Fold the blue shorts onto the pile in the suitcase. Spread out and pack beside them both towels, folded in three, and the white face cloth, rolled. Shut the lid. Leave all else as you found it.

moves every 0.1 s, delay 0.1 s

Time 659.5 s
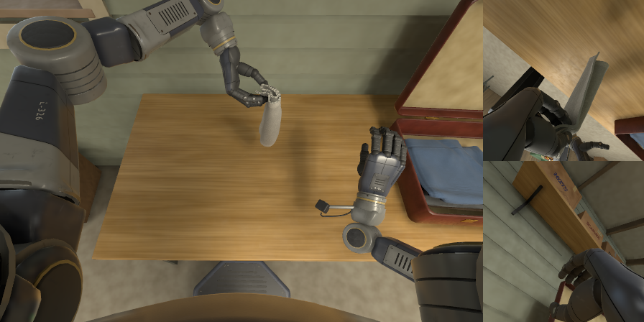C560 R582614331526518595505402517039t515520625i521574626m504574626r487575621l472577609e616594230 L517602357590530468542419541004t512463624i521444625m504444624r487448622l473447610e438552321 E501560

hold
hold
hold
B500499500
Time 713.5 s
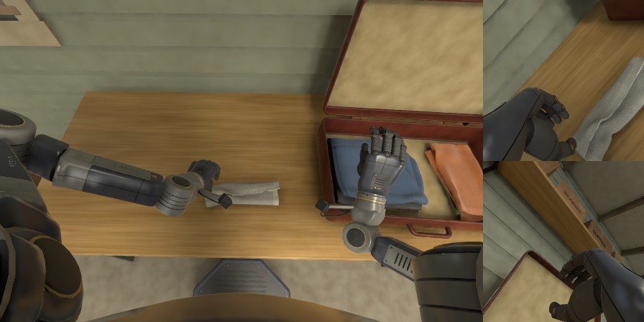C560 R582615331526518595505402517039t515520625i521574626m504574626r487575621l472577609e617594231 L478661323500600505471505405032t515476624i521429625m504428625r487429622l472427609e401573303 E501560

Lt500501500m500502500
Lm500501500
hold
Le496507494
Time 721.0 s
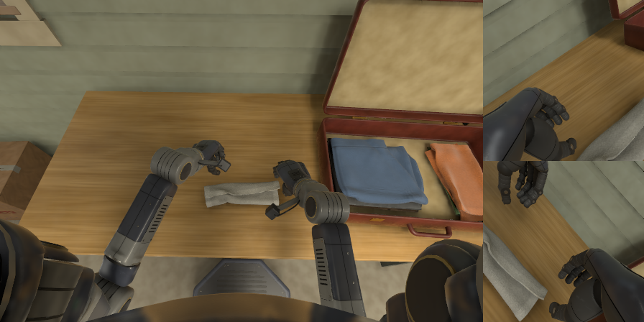C560 R533656321500598517471483594039t515520625i521574626m504574626r487575621l472577609e544622212 L485653336523597499483503402030t515476624i521431625m504431625r487430622l472428609e435629245 E501560

L515497502497498489500e530503495
L518493503503499493500e530501493
L520490502507500497500e527499489
R500500499 L517490500509500499500e524498485
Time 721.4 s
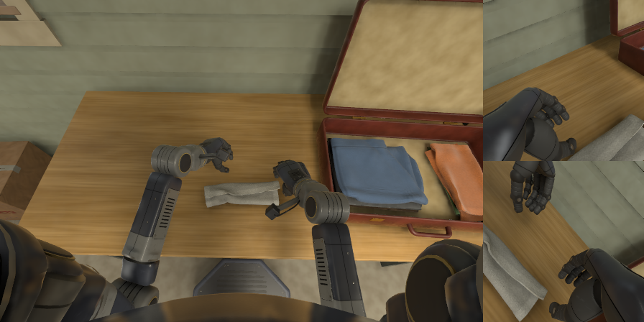C560 R533656321500598518471483594039t515520625i521574626m504574626r487575621l472577609e544622212 L493652337538592495485501401030t515476624i521431625m504431625r487430622l472428609e448630243 E501560

L515495494508500500500e521497481
L511500490507500502500e517496478
L506504488506500503500e513495477
L502508485505500505500e509494475
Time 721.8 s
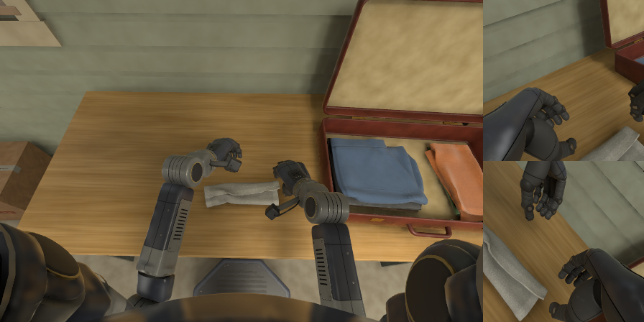C560 R532657321500598517471483594039t515520625i521574626m504574626r487575621l472577609e544622212 L499650336538592506485513402030t515476624i521431625m504431625r487430622l472428609e457629235 E501560

L499511482504501506500e505493474
L495513479503501507500e502492474
L492514478502502509500e498492475
L489515478502502509500e495491477
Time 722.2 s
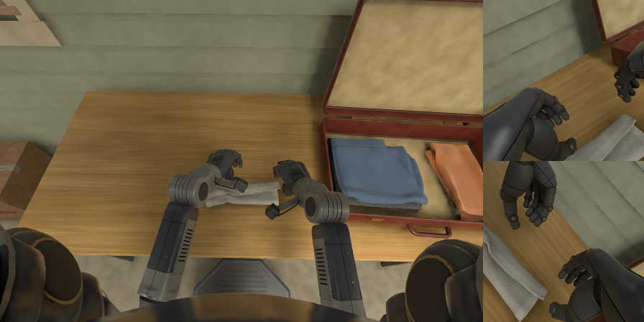C560 R532656322500598517471483594039t515520625i521574626m504574626r487575621l472577609e544623213 L498655327529595512483517403030t515476624i521431625m504431625r487430622l472428609e459625221 E501560

L487514480502502509500e492491478
L485514481502503510500e491492480
L484512482502504510500e490492483
L485511484501503509500e490493485
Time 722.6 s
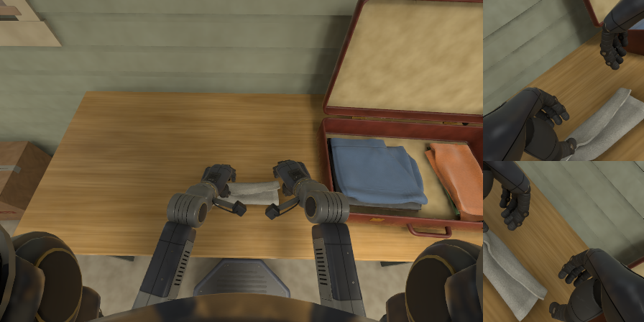C560 R532656322500598518471483594039t515520625i521574626m504574626r487575621l472577609e544623213 L492661320517598514477518404030t515476624i521431625m504431625r487430622l472428609e456622214 E501560

L486509486501503508500e490493488
L486507488501503508500e491494490
L488505491501502506500e492496492
L491504493501502505500e494497494
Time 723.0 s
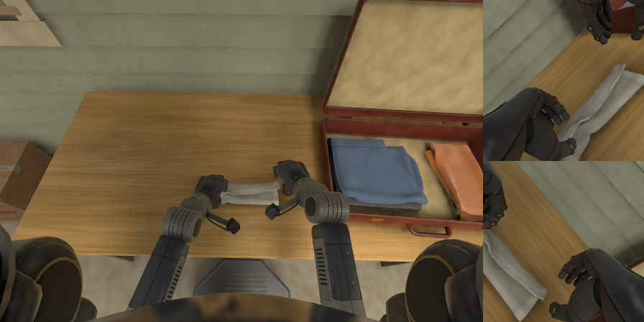C560 R532656322500598518471483594039t515520625i521574626m504574626r487575621l472577609e544623213 L485666314505599516470516406030t515476624i521431625m504431625r487430622l472428609e452619208 E501560

L494503495e496498496
Le498499499
L499500499500500501500
hold
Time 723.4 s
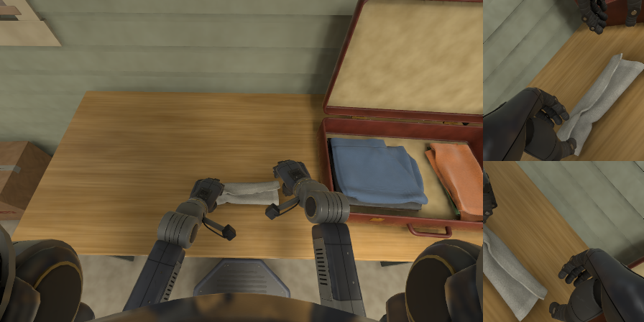C560 R532656322500598518471483594039t515520625i521574626m504574626r487575621l472577609e544623213 L482667312501599516467516407030t515476624i521431625m504431625r487430622l472428609e450618206 E501560

hold
R497506496499500500500i500499500r500499500l500499500 L500502499t500499500m500501500r500501500
R493512492t500502499m500498499r500498500l500498500 L500505499t500496500i500502500r500502500l500502500
R490517489499500500500t500502500i500498500 L500507499t500499500i500501500m500501500
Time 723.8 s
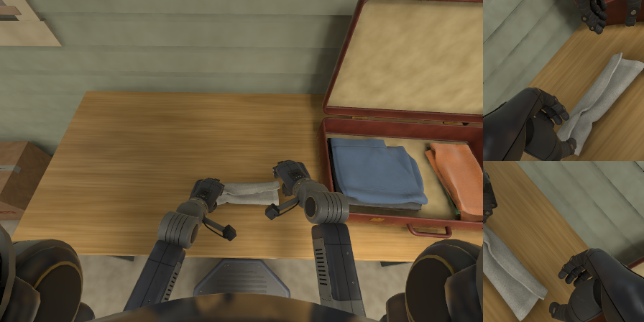C560 R532657321500599517471484594039t515520625i521574626m504574626r487575621l472577609e544622212 L482667312500599516467516407030t515476624i521431625m504431625r487430622l472428609e450618206 E501560

R490520488498500500500t500503500i500497500m500496500r500497500l500497500 L501508500t500496500i500502500m500501500r500502500l500502500
R490521488498500500500t500504500m500499500 L501509500t500499500m500502500
R491521490498500500500t500503500i500497500m500498500r500498500l500497500 L500510499t500496500i500502500m500501500r500502500l500502500
R493521493t500504499i500497499r500498500 L500510499t500499500i500502500m500503500r500502500
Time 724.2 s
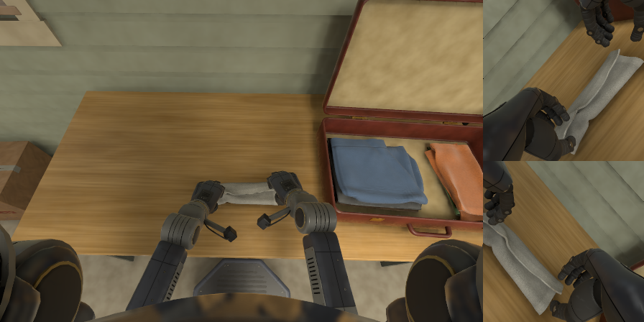C560 R528666316500599514471486595033t515523625i521571626m504571625r487571621l472573609e543620208 L482671312500599516467515407024t515472624i521433625m504432625r487433622l472430609e450618206 E501560

R495520497t500499500i500499500r500499500l500499500 L501511499t500497500m500501500r500503500l500503500
R496518498501500500500t500499500 L501510500t499500500i500502500m500503500
R497516499502500500500i500502500r500501501l500501500 L500510500t500497500m500501500r500502500l501502500
R499514499502500500500t500499500i500501500 L500509500t500499500i500502500m500503500
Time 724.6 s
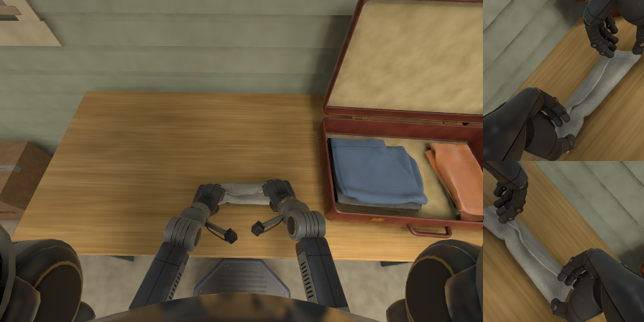C560 R525675315500599514471486595030t515524624i521569626m504570625r487570621l472572609e542619207 L483676312500599516467516407019t515470624i521436625m504435625r487436622l472434609e450619207 E501560

R499511499502500500500 L500509499t500497499m500501500r500501500l500502500
R499508500502500500500 L500507499t500500501m500502500r500501500l500501500
R500506500 L500505499t500496499i500502499m500500499
R500504500501501500500 L500502500t501492498i500504499m500502499
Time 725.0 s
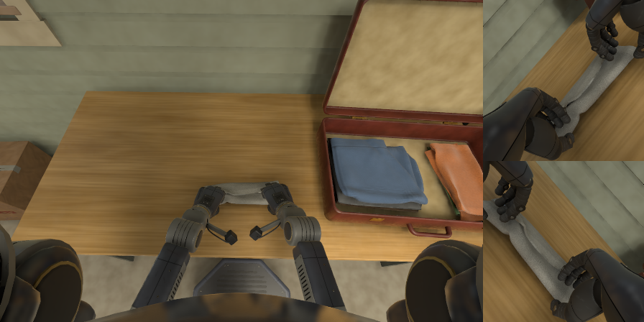C560 R524680315500599517471484594031t515524624i521570625m504570625r487571622l472573609e543619207 L483679312500599516467516407015t515468624i521437625m504437625r487437622l472435609e450619207 E501560

L500501500t500501500i500500501m500500501
R500500499500500500500 Li500499501m500500501
hold
hold
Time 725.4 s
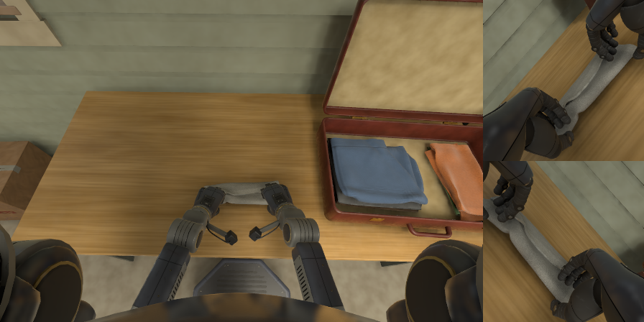C560 R524681315500598517471483594031t515524624i521570625m504570625r487571622l472573609e543619207 L483680312500599516467516407013t515466624i521438626m504438625r487437622l473435609e450619207 E501560

R501500498t500498500i500502500m500503500r500502500l500502500 L499500497t500504500i500497500m500498500r500497500l500498500
R501500496501500500500t500496500i500504500m500505500r500504500l500504500 L498501495501500500500t500505500i500496500m500496500r500496500l500496500
R501501495t500495500i500504500l500504500 L498501494t500506500i500494500m500494500r500495500l500494500
R501501495501500500500i500503500m500503500r500503500l500503500 L497501494502500500500t500503500i500497500m500497500l500497500
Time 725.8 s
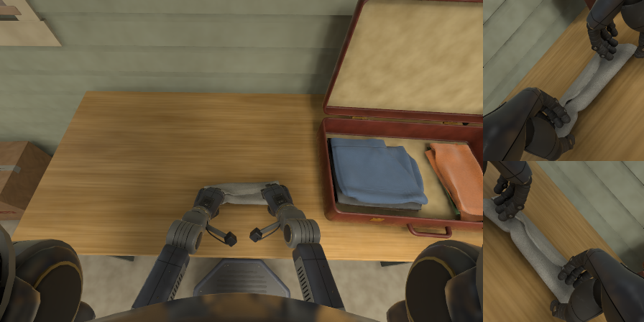C560 R525681314500598518471483594035t515522624i521572625m504572625r487573622l472575609e543619206 L482680311500599517467516407020t515471624i521436626m504436625r487435622l473433609e450618206 E501560

R501501496t500495500i500505500m500504500r500505500l500505500 L497501494t500507500i500493500m500494500r500494500l500494500
R501501496501500500500i500504500r500504500l500504500 L497502494502500500500t500503500i500497500m500497500r500497500l500497500
R501501496502500500500t500494500i500506500m500506500r500506500l501506500 L497502496t500509500i500491500m500491500r500491500l500491500
R501502496t500497500i500503500m500503500r501503500l500503500 L497502496502500500500t500503500i500497500m500497500r500497500l500497500
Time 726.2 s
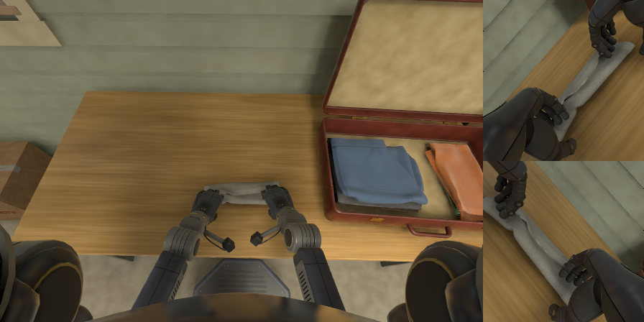C560 R525681312500598519471482594046t515516624i521577626m504577625r487578622l472580609e543618204 L481681309500598520467519407033t515477624i521429626m504429625r487429622l472427609e449616204 E501560

R501502497501500500500t500492500i500507500m500508500r501507499l501505500 L498502497502500500500t500510500i500490500m500490500r500490500l500492500
R501501498502500500500t500497500i500503500m500503500r500503500l500503500 L498502497502500500500t500503500i500498500m500498500r500498500l500498500
Rt500491500i500508500m500508500r500508500l500508499 L498501498502500500500t500510500i500491500m500490500r500490500l500490500
R501501500501500500500t501497500i500503500m500503500r500503500l500503500 L499501500t500503500i500498500m500498500r500498500l500496500
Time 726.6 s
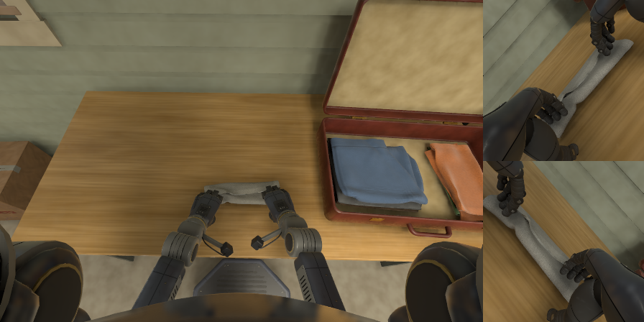C560 R525682311500598522471479593060t514510624i521584626m504584625r488585622l473587609e544617202 L480682308500597523467522408049t515485624i521421626m504421625r487421622l472419610e449615202 E501560

R500501502t501494500i500506500m500506500r500506500l501502499 L500500503t500510500i500490500m500490500r500490500l500492499
R500500504l500502499 L501500506t500503500i500497500m500497500r500498500l500498499
R500500508t500496500i500504500m500504500r500504500l500504499 L501500509499500500500t500508500i500492500m500492500r500492500l500493498
R500500510499500500500t500497500i500503500m500503500r500503500l499505499 L500500512t500504500i500496500m500496500r500496500l500497499
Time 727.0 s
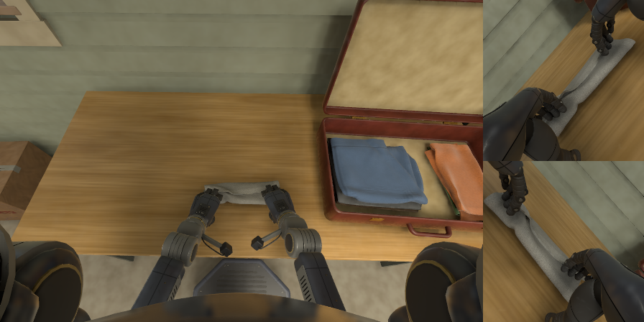C560 R526682312500597523471478593071t515504624i521590626m504590625r488591622l473590608e545617203 L480682309500597524467522408065t515493624i521413626m504413626r487413622l472410609e449616203 E501560

R501500510 L500500513499500500500t500506500i500494500m500494500r500494500l500494498
R501500510499500500500t500497500i500503500m500503500r500503500l500502499 L500500513498500500500t500504500m500496500r500496499l500496498
R499500510498500500500t500497500 L501500513497500500500t500504500i500497500r500496499l500497499
R499500511496500500500t500496500i500503500m500504500r500503500l500504498 L501500512496500500500t500504500i500497500m500497500r500496500l500496498
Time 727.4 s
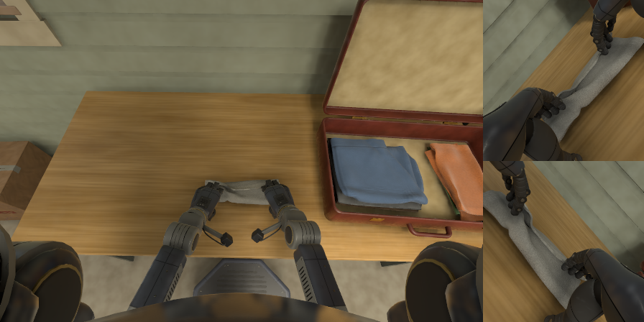C560 R526683317500598521471480594078t515501624i521593626m504593625r487594622l472594608e545620207 L480682314500598521467520408076t515499625i521407626m504407626r487407622l472407608e448619208 E501560

R499501511495500500500 L501500512496500500500
R499501510495500500500t500497500i499503500m500503500r500504500l499505498 L501501512495500500500t501503500i500497500m500497500r500497500l500496498
R500501508495500500500l499505498 L501501511495500500500
R500501507495500500500t500497500i500504500m500503500r500504500l499506497 L501500509495500500500t500503500i500496500m500496500r500497500l499494497
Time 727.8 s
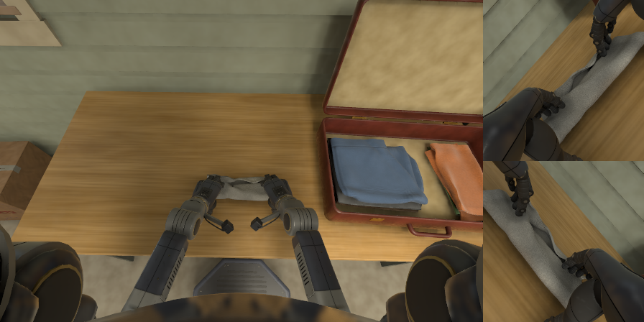C560 R525683321500599515471486595086t515496624i521597626m504597625r487598622l473595607e545623214 L480683320500599515467514406084t515503624i521404626m504404626r487403622l473405607e448623215 E501560

R499500506496500500500 L501500506496500500500i500497499l499495498
R500500505496500500500t500497500i500503500m500504500r500503500l500503498 L501501504496500500500t500504500i500495499m500495500r500496500l499494497
R500501504497500500500 L501502504497500500500m500497500
R499501503497500501500t500497499i500502499m501503500r500503499l500504498 L500501504497500500500t500503500i500495499m500496500r500497500l500496498
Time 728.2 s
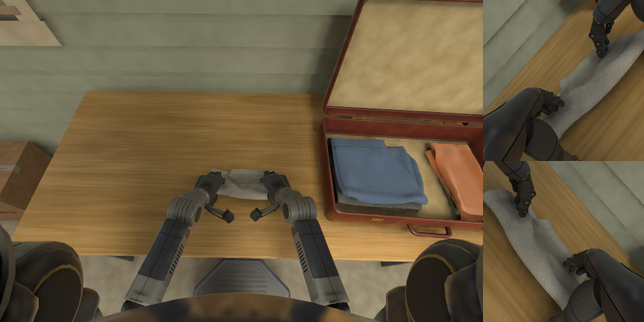C560 R525684324500600508471493595094t515493624i521602626m503601625r487602622l472599605e546626220 L480683323500600508467507406092t515507624i521400625m504400626r487399622l472401605e448626221 E501560

R500501502497500501500 L500501502497500500500i500496499
R500500502498500500500t500497499i500504499m500503500r500503500l499505498 L501501501497500500500t500502499i500496498m500496499r500497500l500497498
R500500501498500500500m500502500 L501501501498500500500
R500500500498500500500t500499500 L500502501498500500500
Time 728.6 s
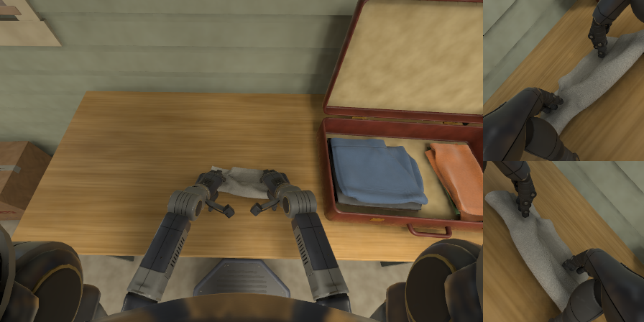C560 R525684325500600504471497596096t515490623i521600626m504604625r487605621l472602603e548627223 L481684324500600504467504406096t515510623i521395624m504396625r487395622l472398603e448627224 E501560

R500500500 Li500497499m501498500
L500501499
hold
Lr501501500
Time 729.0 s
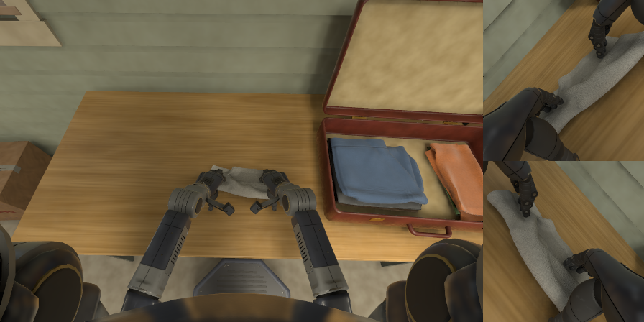C560 R525684325500600502471498596096t515489623i521604625m504605625r487606622l472602603e548627224 L481684324501600503467503406096t515511623i521394624m504394625r487394622l473400604e448627225 E501560

hold
Lm500500501
R500500500 Li500501500
Lr499500500
Lm500501500
hold
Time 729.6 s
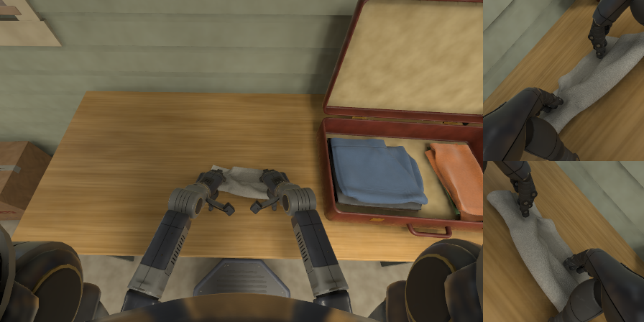C560 R525685325500600502471498596096t515489623i521604625m504605625r487606622l472602603e548627224 L481684324501600503467503406096t515511623i521396625m504395626r487395622l473400604e448627225 E501560

hold
Rr500499500 L500499498500500501500i500499500m500501500
Rt500501500i501500500r500498500l500501500 L500496498502500501500t500499501i500499500m500502500r500501500l499498499
R501499500t500505502i500498501m500499500r500493500l500497502 L500494499503500500500i501500500
Rt500501500i500499500m500498500r500499500l500501500 L500492499504500500500t500498501i500502501m500503500r500503500l499499499
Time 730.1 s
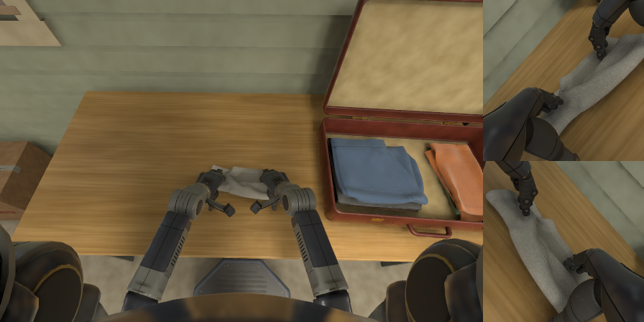C560 R525685325500600502471498596096t515490624i521603625m504605625r487604622l472602603e548627224 L481683324500600505467504406096t515510624i521396625m504396625r487395622l473400604e448627224 E501560

R500500500501500500500i500501500l500501500 L500492500505500500500t500494502i500502501m500501500r500506500l499501501
R500500500t500501500i500501500m500501500r500501500l501500500 L500492501505500500500t500499500m500502500r500502500l499499499
R500500500t500501501m500499500l500499500 L500494501505500500500t500496501m500501500r500504500l500501500
Rm500501500r500498500l500499501 L500497503504500500500t500496501i500501500r500502500
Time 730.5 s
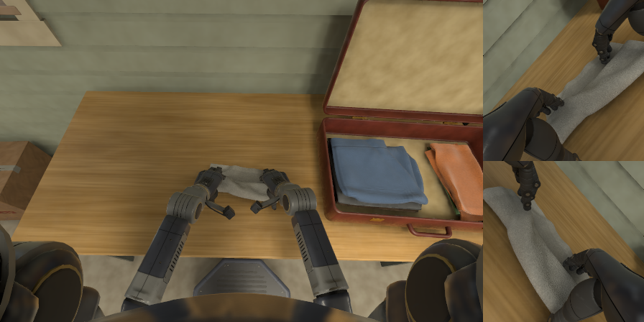C560 R525685326500600502471498596096t515491624i521603625m504604625r487603622l472602604e548628224 L481679325500599512467511406093t515506625i521399626m504398625r487399622l472401605e448626222 E501560

R500500500501500500500t500504501i500497501m500499500r500495500l500497502 L500499509503500500500t500497501i500499500r500501500l500500501
R500499501t500501500i500499500m500497500r500499500l500501500 L500499514t500503499i500496499m500498500r500496500l500497499
Rt500503501i500501500m500499500 L500500516t500507498i500494498m500497500r500494500l500495498
R500500500t500507501i500499500m500498500r500499500l500499500 L500501516t500507498r500495500
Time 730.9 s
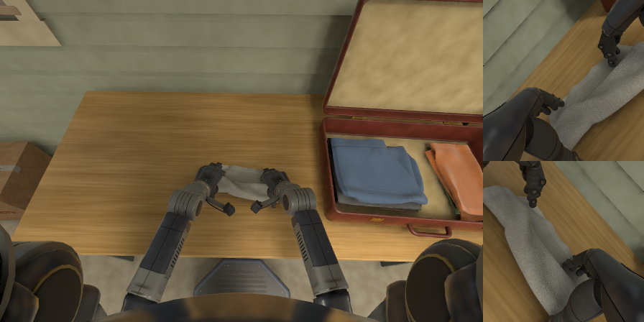C560 R525685327500600503471497596091t515494625i521599626m504602625r487600622l472599605e548628224 L481679330500599515467514407092t515505625i521399626m504397625r487399622l472399604e448627224 E501560

R500500500501500500500t500499500i500503499m499500500l500499501 L500501511499500500500r500497500
Rt500502500i500502499m500499500 L500501506497500500500i500497499
R500500500t500507501i500501500m500497500r500499500 L500503504497500500500
Rt500514501i500498500m500496500 L500506502496500500500
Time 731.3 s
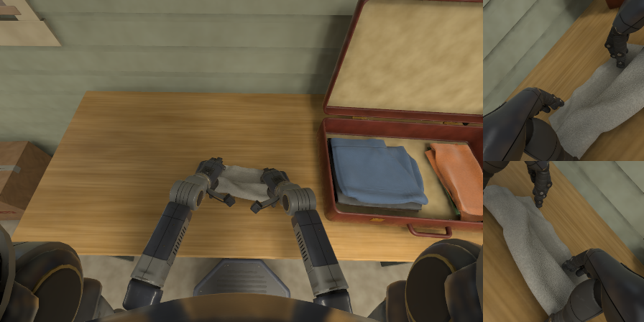C560 R525685327500600504471496596087t515497625i521597627m504601625r487599622l472599605e548628224 L481680334500599512467512406096t515511623i521399626m504396625r487395622l472398603e448629230 E501560

Rt500511501r500499500l500499501 L500507502496500500500
R500499500t500508500i500497500m500497500r500498500l500498501 L500506501497500500500
R500499500501500500500i500497500m500496500r500496500l500497501 L500506500497500500500
Rt500501499i500499500m500497500l500498501 L500505500
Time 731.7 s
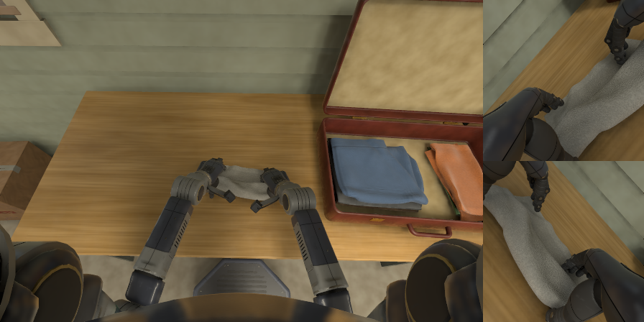C560 R525685327500600504471496596070t515510626i521594627m504597625r487597622l473596606e548628225 L481683335500600507467506406096t515511623i521398625m504396625r487395622l472398603e448629233 E501560

Rt500497499r500497500l500499501 L500502500499500500500
Rt500495499i500501499r500497500l499499500 L501500499
Rt500495499m500499500r500497500l500498501
Rt500496499r500497500
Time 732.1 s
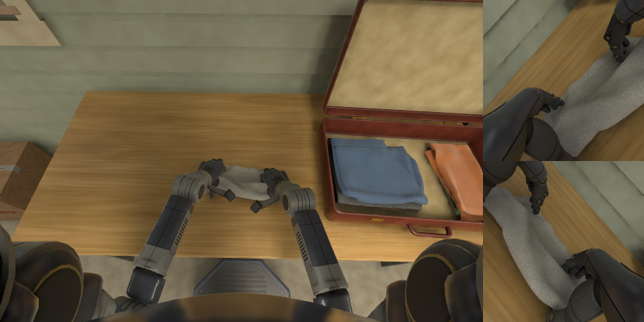C560 R525685327500600505471495596072t515507625i521594626m504595625r487593622l472593608e548628224 L481684335500600505467505406096t515511623i521398625m504396625r487395622l472398603e448630235 E501560

Rt500489499i500504499m500503500r500506500l500506498
Rm500504500
hold
hold
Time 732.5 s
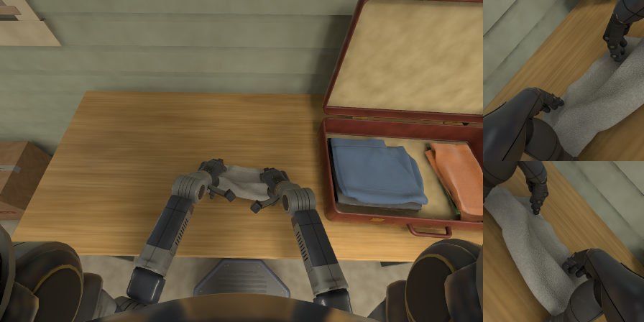C560 R525685327500600505471495596087t515496624i521597625m504598625r487598622l473597606e548628224 L481684335500600505467505406096t515511623i521398625m504396625r487395622l472398603e448630235 E501560

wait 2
Rt500501500m500499500l500501500 Lt500498501i500499500m500501500r500502500l499500500
Ri500499500m501500500r500498500l500499500 L500500498t500497501i500501500m500503500r500504500l500501501
R500500498t500506501i500497501m500499500r500494500l500496502 Lt500492502i500501500m500501500r500506500l500503502
Rt500502500i500497500m500497500r500498500l500499500 L500500498t500497501i500502500m500503500r500503500l500502501
Rt500504500i500498500m500499500r500496500l500497501 L500500497t500498500m500501500r500505500l500504502
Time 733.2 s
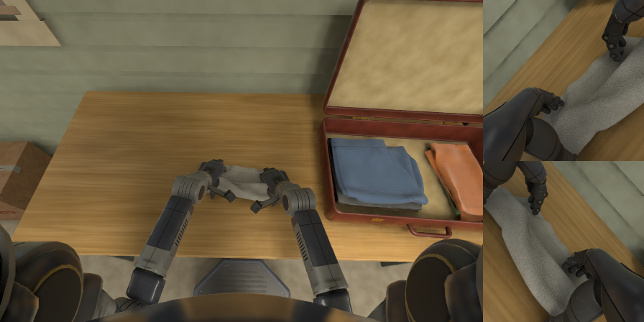C560 R525685327500600505471496596082t515499625i521596626m504597625r487594622l472595607e548628224 L481684335500600505467505406092t515505625i521399625m504397625r487400622l472400605e448630234 E501560

R500499498t500501500i500499500m500497500r500499500l499500500 Lt500495501i500504501m500502500
Rt500503500i500499500m500499500r500496500l500497502 L500500497t500500499i500501500m500501500
R500500498501500500500t500507501i500496501m500497500r500497500 L500500496t500497500i500503500m500502500r500502500l500501500
R500500498t500501500i500501500m500499500 L500500496t500501499i500501499m500503500
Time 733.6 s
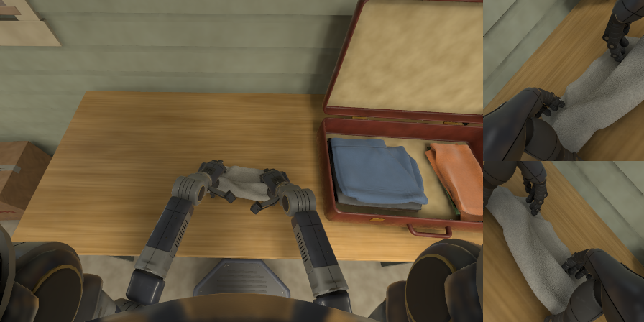C560 R525685327500600505471495596078t515501625i521594626m504594625r488592622l472594607e548627224 L481685334500600505467505406087t515503625i521402626m504399625r487403622l472404606e448629234 E501560

R500500497t500504500i500498500m500498500r500498500 L500500496t500497500i500504500m500505500r500504500l500502501
Rt500499499i500500499m500497500r500500499l500502499 L500500496t500497500i500504500m500505500r500503500
R500500497t500502500i500497500m500495500r500498500l499500500 L500500496t500496500i500505500m500505500r500505500l500501501
R500500497t500501500i500496500m500495500 L500499496t500497500i500504500m500505500
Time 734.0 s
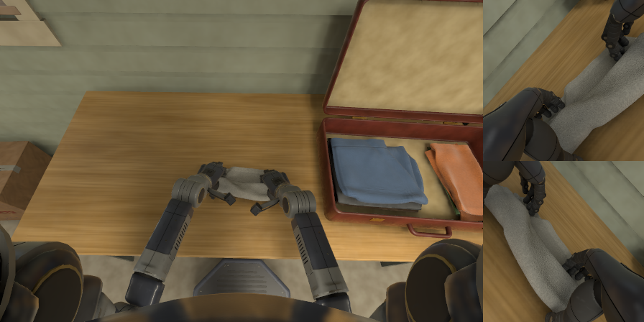C560 R525685326500600506471495596071t515506625i521591626m504592625r488589622l473590609e548627223 L481685333500600505467505406081t515501625i521405626m504404625r487407622l473407608e448629232 E501560

R500500497501500500500t500503500i500498500m500499500r500497500l499499500 L500499496501500500500t500497500i500504500m500505500r500505500l500503501
R500500497t500508500i500497500m500499500r500497500 L500500495t500497500i500505500m500505500l500503501
R500499497t500514499i500494500m500498500r500497500l500500499 L500500494t500497500i500505500m500505500r500505500l500505501
R500499497501500500500t501515499i500492500m500496500r500497500l500501499 L500499494501500500500t500497500i500505500m500505500
